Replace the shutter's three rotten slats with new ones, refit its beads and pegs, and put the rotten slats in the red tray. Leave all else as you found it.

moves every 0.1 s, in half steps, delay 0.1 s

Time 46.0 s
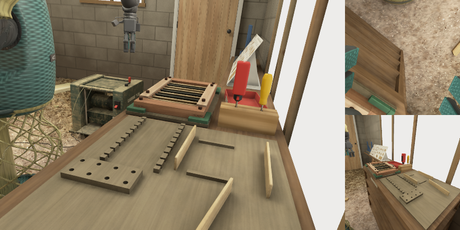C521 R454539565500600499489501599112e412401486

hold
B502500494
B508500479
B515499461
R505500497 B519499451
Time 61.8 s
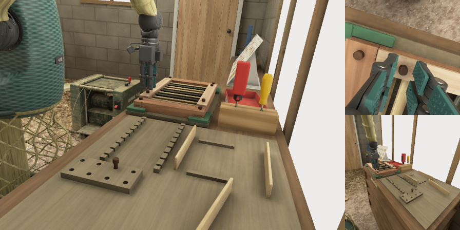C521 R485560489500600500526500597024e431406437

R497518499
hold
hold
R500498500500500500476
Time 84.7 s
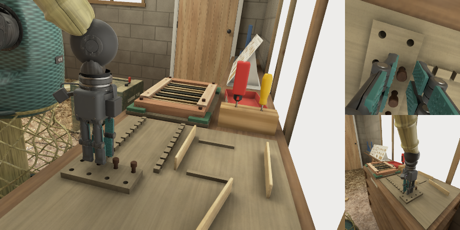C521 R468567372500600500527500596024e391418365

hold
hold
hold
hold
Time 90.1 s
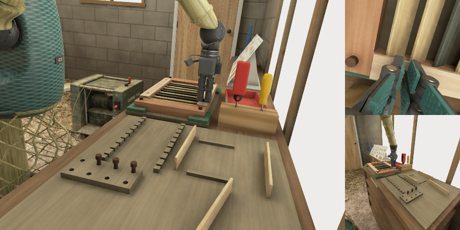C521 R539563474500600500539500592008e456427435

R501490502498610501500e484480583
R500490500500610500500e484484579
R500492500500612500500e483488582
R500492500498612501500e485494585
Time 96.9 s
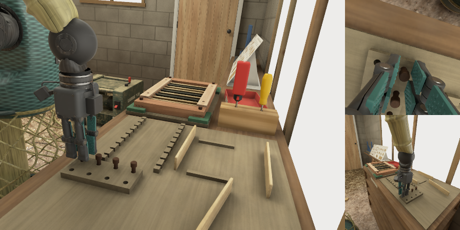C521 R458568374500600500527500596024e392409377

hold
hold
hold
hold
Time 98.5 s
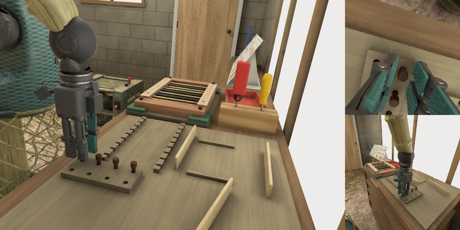C521 R458567374500600500527500596024e392409377

hold
hold
hold
hold
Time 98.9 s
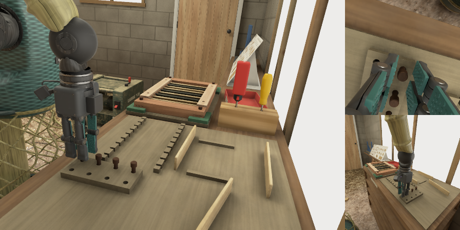C521 R458567374500600500527500596024e392409377

hold
hold
hold
hold
R501482502
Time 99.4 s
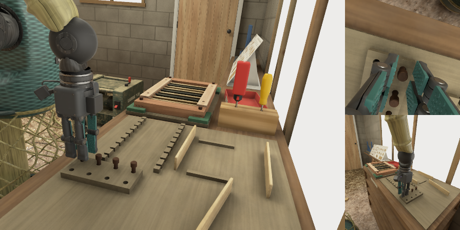C521 R458567374500600500527500596024e392409377

R501466506500502500531
R507452536500506500500e478476529
R517448569498514501500e494468551
R524458596498522501500e519464574
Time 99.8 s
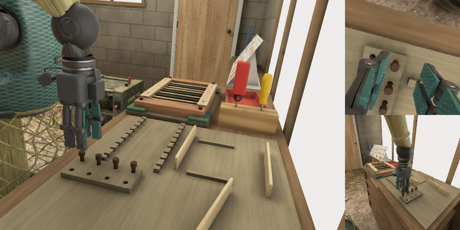C521 R459560379500600500530500595054e388406380

R527472613500528500500
R530484620503534501500
R531488622502536499500
R528492621502538499500
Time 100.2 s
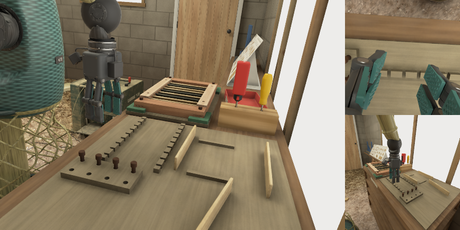C521 R465554403500600499551501586055e396398400

R529492622502542499500e542486597
R531492622502544499500e538490597
R530494620502544499500
R530494620502544499500
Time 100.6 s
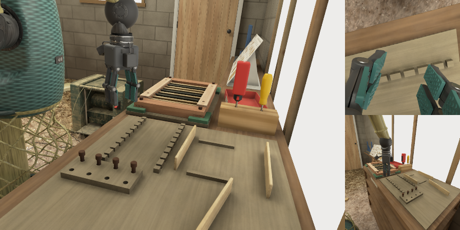C521 R471552429500600499575501566055e405394424

R529492622502546499500
R531492622504546498500
R531492622504546498500
R531494622503544501500e507510602
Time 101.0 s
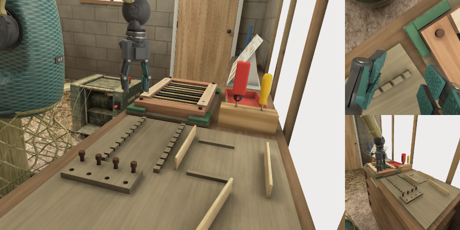C521 R478551455500600499593500537055e410394450

R531492622503544501500e504514599
R531492622502542499500e502516589
R531494622502540499500e507514556
R531496622502538499500e520514522
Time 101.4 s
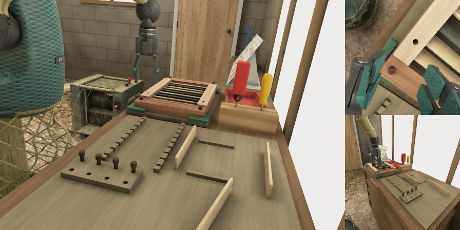C521 R484550481500600498600501506055e410397473

R532496619502536499500e529516507
R531500615502532499500e535518506
R529506612504528498500e541522508
R522518591502520499500e547526503
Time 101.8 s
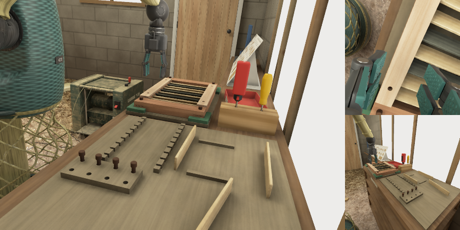C521 R490550507500600498598500480055e415401479

R518526566502510499500e549526496
R511520536e533516495
Re513506494
hold
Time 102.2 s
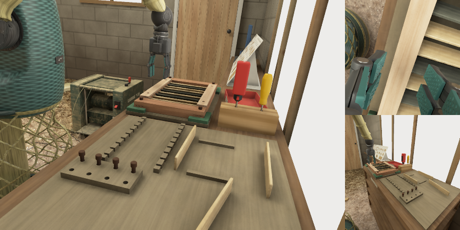C521 R493554519500600499596500473055e424406480

hold
hold
R500500500500502500500
R500514500500502500493e516506491
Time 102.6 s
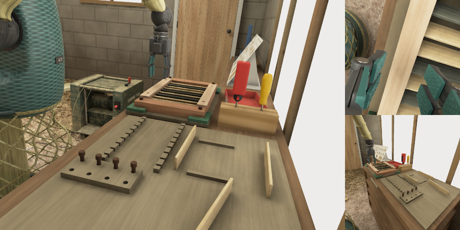C521 R493554519500600499596500473055e424406479

R502540499500500500500e539520483
R504554498e543526494
R503546501e533522501
R499528503e523514497
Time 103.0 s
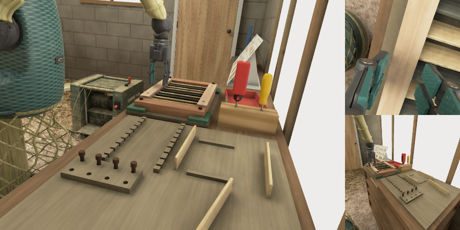C521 R494562518500600499596500473048e430409478

hold
R499502498
hold
R498498501500500500480
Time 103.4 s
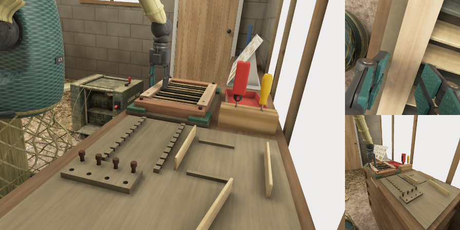C521 R493565519500600499596500473048e433411477

hold
R500500500
hold
hold
hold
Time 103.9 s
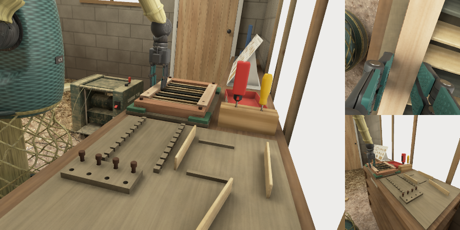C521 R493565519500600499596500473035e433411477

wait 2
R500482500
R500464496500496500500
R504448470500486500500
R508442438500474500500
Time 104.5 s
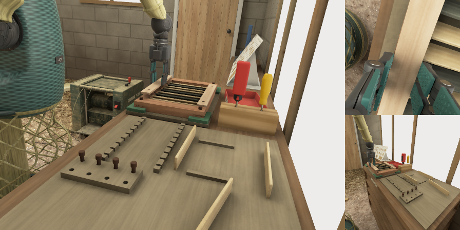C521 R493560518500600499597500476035e431409476

R511454406500462500500e495476384
R513472385500450500500e508490368
R515486378500440500500e510500363
R516492377500436500500e507510362
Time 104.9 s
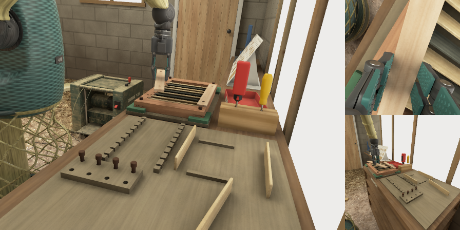C521 R497551493500600500599500514035e430405445

R515492378498432501500e503518357
R515492378498430501500e496524356
R516490377498430501500e490530356
R516494377499432498500e484538359
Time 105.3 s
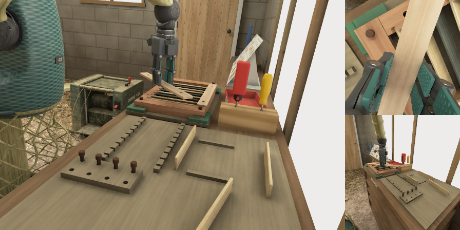C521 R499549470500600500583500556035e430408421

R515506380499434498500e484546367
R515524384497436499500e490552382
R512554407498444501500e510558413
R509580435498454501500e528558444
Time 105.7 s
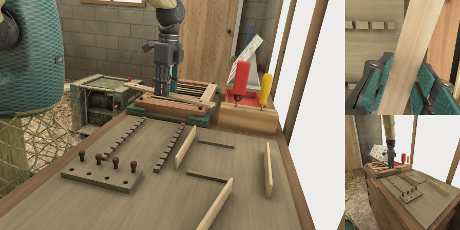C521 R503552445500600500546500589035e427418391

R506584465497468499500e537548475
R503570486499480498500
R499540498499490498500
R499514503
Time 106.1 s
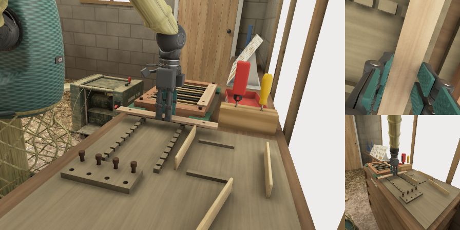C521 R504569438500600500526500597035e434429383

hold
hold
R500508500
R500514500
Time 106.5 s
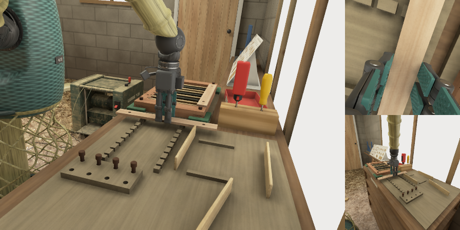C521 R504569438500600500526500597035e435429384

R500510500
R500504500500500500514
hold
hold
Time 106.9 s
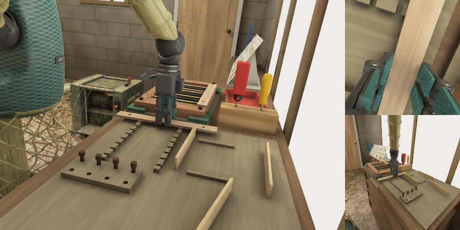C521 R504571438500600500525500597042e436430384

hold
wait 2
R501484502
R502466504500498500505
R510440518500486500500e479490487
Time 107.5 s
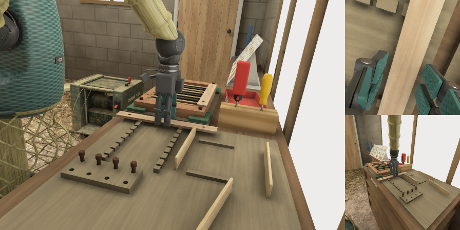C521 R504570438500600500526500597050e436429384

R525422537500470500500e485494491
R544432566500452500500e516506511
R559454590500438500500e548522529
R569474603500428500500e568534540
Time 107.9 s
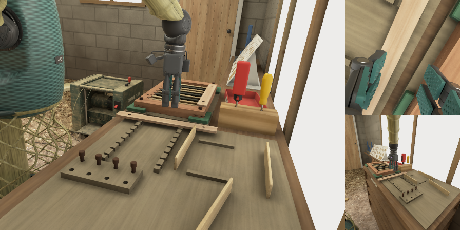C521 R509556446501600500504500600055e434428384

R570486605500424500500e575542548
R570490605500422500500e576546550
R570490607502420499500e576550554
R570490607502422499500e572550560
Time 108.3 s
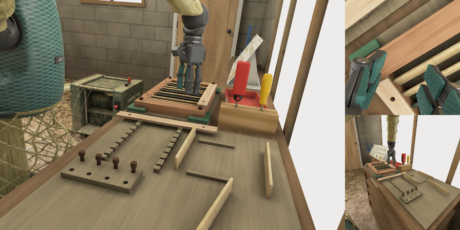C521 R524552468500600499451501587054e449436394

R568490606502426499500e568550566
R567494604501432497500e563550571
R565502598501442497500e558548573
R552518580502458499500e548546566
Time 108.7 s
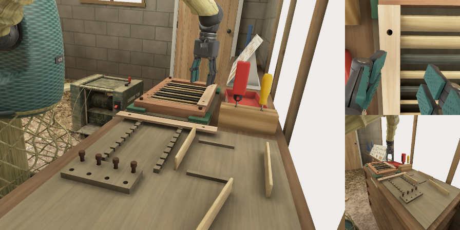C521 R539550491500600499412500547054e464447408

R538532558502474499500e537540549
R519526529501488497500e520524526
Re505506507
hold
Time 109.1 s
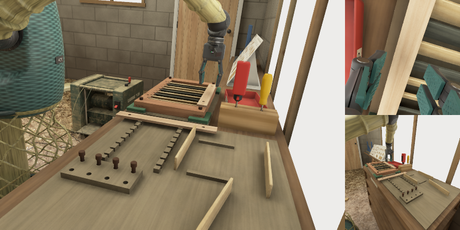C521 R547555504499600500404499527055e472455419

hold
R500526500500500500493
R498548501
R498552501e512522503
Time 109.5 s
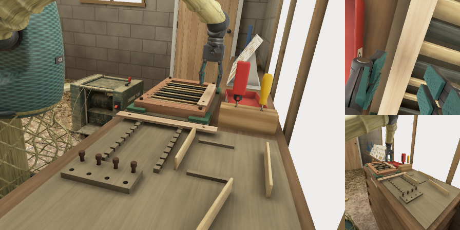C521 R547556504500600500404500527052e473456419

R500538500e512520502
R500520500e507512501
Re503504501
hold
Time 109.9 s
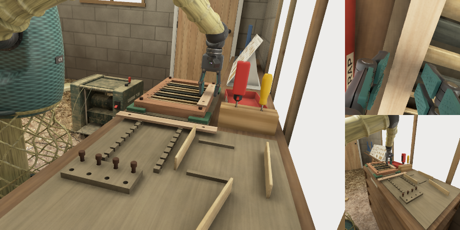C521 R547565504500600500404500527048e475460420

R498500501500500500480
hold
hold
hold
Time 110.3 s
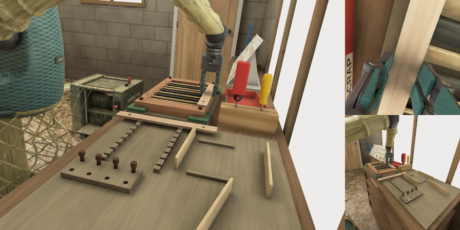C521 R547565504500600500404500527035e475460420

hold
hold
R500482500
R499462498500502500500
R484438483499510498500e476462480
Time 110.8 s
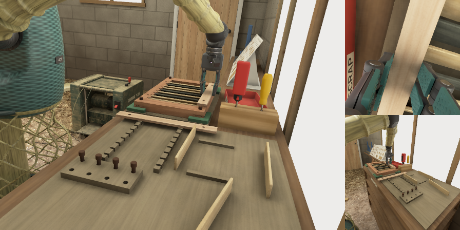C521 R547563504500600500404500527035e474459420

R463426466500522500500e461446460
R440440441500534500500e446438441
R423466422499542503500e438440429
R415490410499550503500e434448424
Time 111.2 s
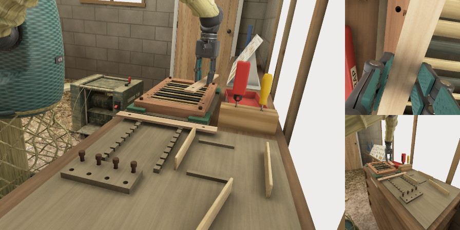C521 R537550494501600500411501545035e466448412

R414500409499554503500e431450427
R416506408499556503500e429456433
R421506404499560503500e426458436
R427508397499562503500e425462437
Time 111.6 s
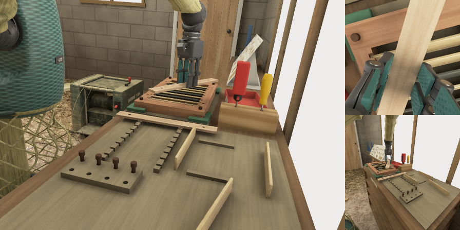C521 R519550474500600500436500577035e451437396

R432506394498562501500e423466438
R438506392498562501500
R445508389498560501500
R452514386499556503500e428486444
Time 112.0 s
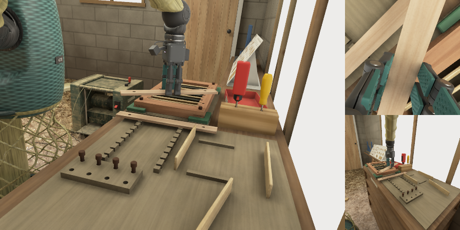C521 R505552451501600500477500597035e434430382

R459524387499552503500e438498444
R472546395498548501500e459506457
R485562411498540501500e486512473
R503568436498528501500e512520488
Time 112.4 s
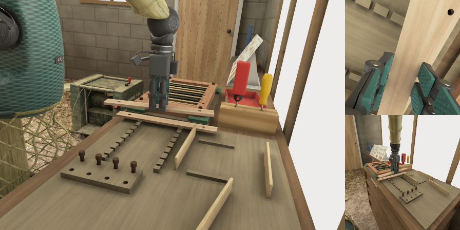C521 R498559428500600500515500599035e421429370

R512562462498518501500e529520501
R510540483e522514506
Re510506502
hold
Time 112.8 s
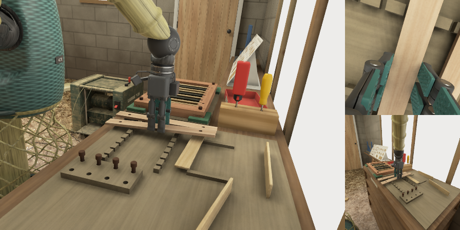C521 R499570420499600500526500597035e424433369

hold
hold
R501510502
R499516503
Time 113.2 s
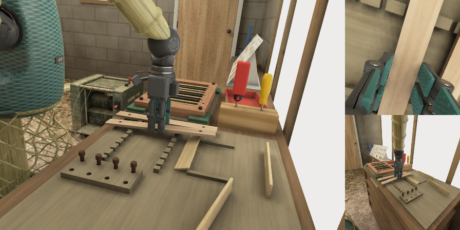C521 R499570421500600500526500597035e425433369

R500512500
R500506500499500498514
hold
hold
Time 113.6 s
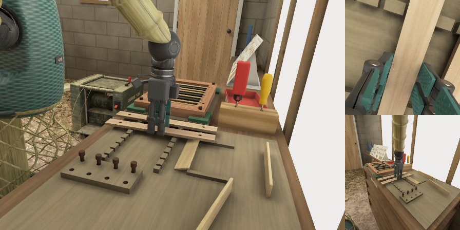C521 R499572421499600500525500597044e426434369

hold
hold
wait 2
R500498500500500500478
hold
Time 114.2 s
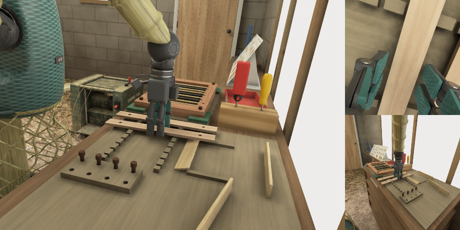C521 R499572421500600500525500597050e426434370

hold
hold
hold
hold
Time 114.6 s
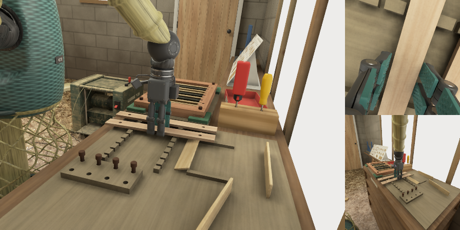C521 R499572421500600500525500597035e426434369

hold
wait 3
R499482503
R497464497
R481448476e446488471
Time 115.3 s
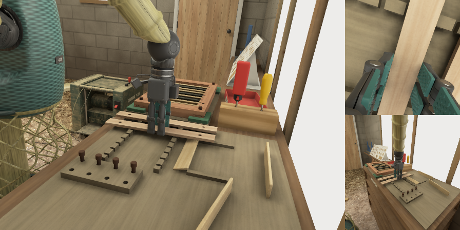C521 R499571421499600500525500597035e425433369

R464444448e419492450
R447458423e401498438
R435476406e395508434
R435490400e395518434
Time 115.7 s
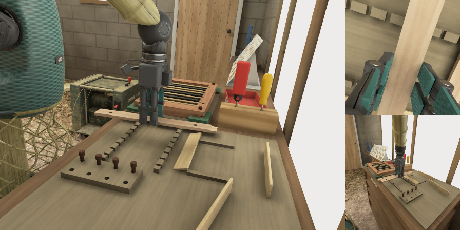C521 R492560410500600500525500597035e409431360

R438494394e397524440
R445496389e401528447
R457496390e411528456
R472496412
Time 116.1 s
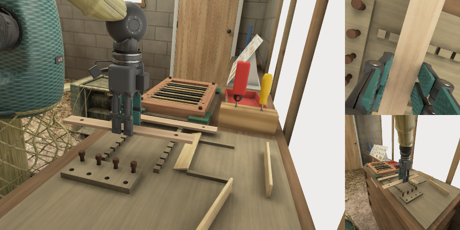C521 R479558388500600501525499597035e386437346

R487498436e472490501
R492498447e501444543
R493496449e514424562
R493496438e514440553
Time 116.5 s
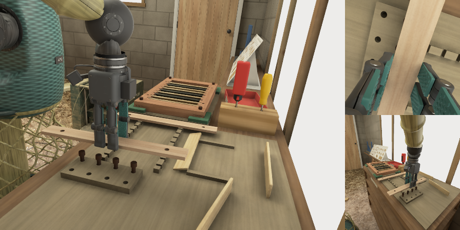C521 R475558371500600500525500597035e378435346

R495500408e506468530
R497518388e513486514
R498542394e538492516
R499558422e554500514
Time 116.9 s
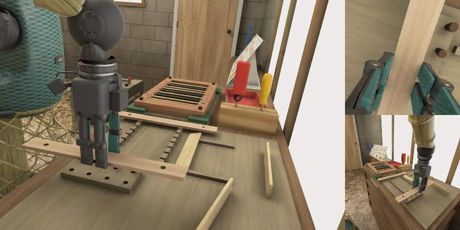C521 R474559352500600500526500597035e380427353

R499564459497500499500e548514501
R500552485
R498528496
hold
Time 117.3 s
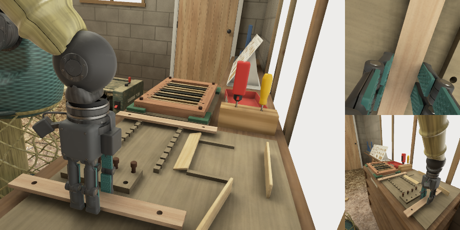C521 R474572341500600500526500597035e390429353

hold
hold
hold
R498508501
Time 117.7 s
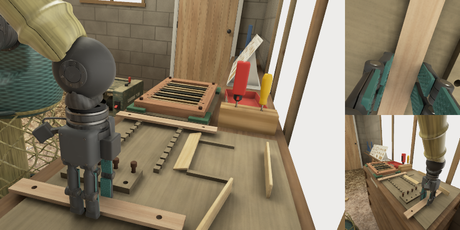C521 R474573341500600500526500597035e390430353

R498516501
hold
R500502500500500500514
hold
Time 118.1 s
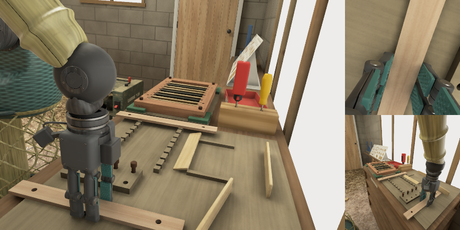C521 R474575341499600500526501597035e392430353

hold
hold
hold
hold
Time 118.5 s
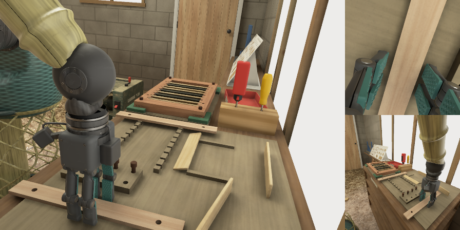C521 R474575341500600500526500597050e392431353

R501486502
R502466506500500500461
R505436522502500499500e468474512
R510418544506500498500e472456532
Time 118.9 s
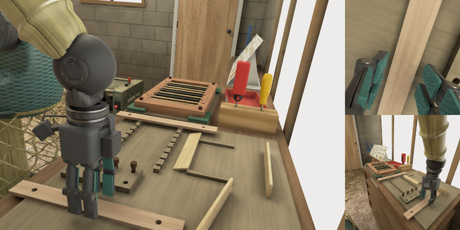C521 R474570341500600500526500597042e390429354

R519424574507500497500e494448551
R528442604510500498500
R534462618513500499500
R533476621514500498500e513490516
